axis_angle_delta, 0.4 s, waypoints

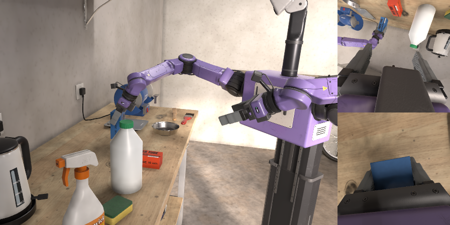R 586 -503 127, 34 -33 -88, -70 -71 0, 64. L 463 90 297, 29 -84 -46, 91 39 -14, 94. Camera 1122 706 547, -54 -79 -28, -83 56 4

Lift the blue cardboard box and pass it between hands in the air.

right position: 0.3 13.9 6.5; rotation: 0.04 0.04 1.00 5.7; gripper: 5.9
left position: 0.0 0.1 0.0
